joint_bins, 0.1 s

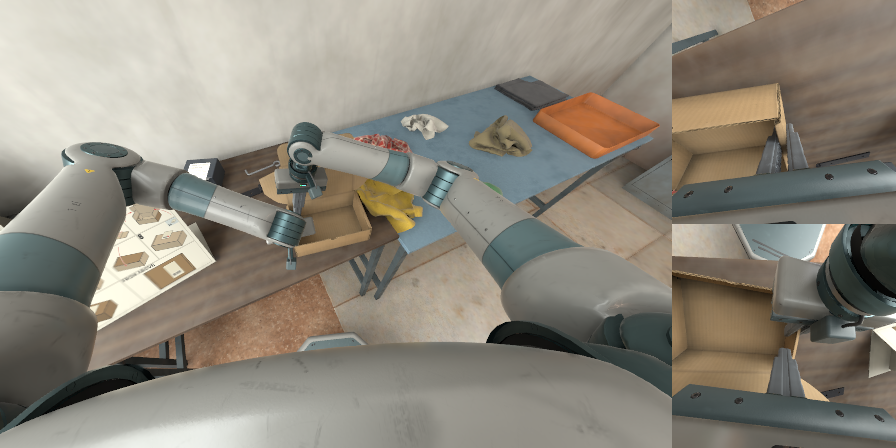R joints 62 12 -72 101 63 -93 70, 554 73 111, 5 21 -98, -18 96 20, 0. L joints 78 23 -116 125 -145 88 -57, 522 98 36, 49 8 -87, -17 99 0, 9. Torso joints 766. Base. Head -6 57. Camera 127 -6 677, 54 -5 -84, -10 -100 0

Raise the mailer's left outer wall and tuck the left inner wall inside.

127 127 127 126 126 130 127 1 128 128 128 128 128 128 128 18 128 128 128 128 128 128
